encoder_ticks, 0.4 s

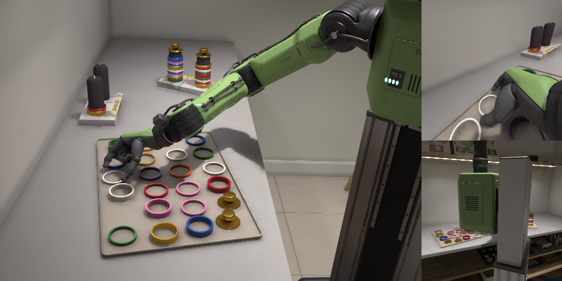R joints -11 53 103 -68 133, 474 -529 829, 67 -6 -74, -9 -100 0, 44, tips 15 6 125, 15 87 126, 6 43 74, -10 40 66. Torso joints 658. Base. Camera 1078 283 1450, -68 -57 -47, -66 75 5
1923,2653,3225,1276,3562,44,15,6,125,15,87,126,6,43,74,-10,40,66,658,0,0,2048

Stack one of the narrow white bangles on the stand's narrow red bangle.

1901,2658,3204,1342,3561,44,15,6,125,15,87,126,6,43,74,-10,41,65,658,0,0,2048
